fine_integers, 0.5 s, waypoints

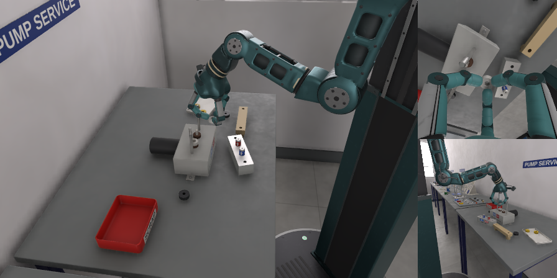R 296 -293 120, 0 0 -100, -82 57 -1, 18, tips 0 -18 136, 14 8 136, -15 9 136. Base. Camera 643 434 687, -33 -71 -62, -90 44 -3
29569,-29332,12024,-14546,27821,-89,1790,0,-1796,13598,1419,820,13620,-1507,870,13591,0,0,0

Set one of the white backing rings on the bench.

23599,-32229,8766,-14564,27836,-23,318,0,-1551,13407,969,519,13271,-1055,569,13239,-17,0,-5
